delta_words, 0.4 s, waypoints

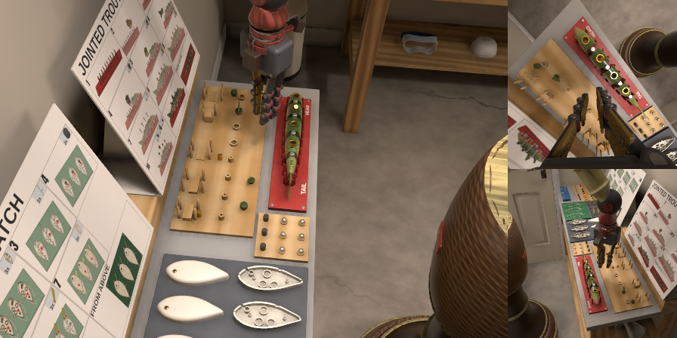R 37 741 802, 0 100 0, 72 0 -69, 17. Base. Camera 852, 2 76 65, 100 -2 0

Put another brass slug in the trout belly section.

R left 42 down 12 near 24 cw 33 B500500500
